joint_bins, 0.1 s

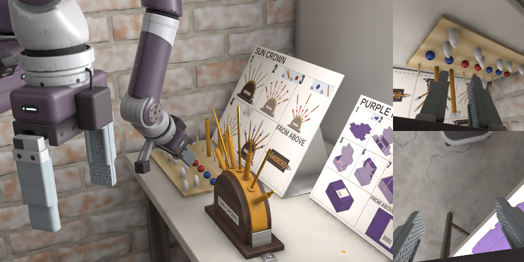R joints -17 20 18 126 0 16 17, 334 -104 1074, 0 0 -100, 0 100 0, 94. L joints 59 56 63 82 20 -63 -8, 173 510 853, 5 69 -72, -93 30 22, 28. Torso joints 873. Base. Camera 653 -516 1317, -37 86 -34, 92 38 -5

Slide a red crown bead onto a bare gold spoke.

128 128 128 128 128 128 128 255 143 131 121 121 115 140 133 76 128 128 128 128
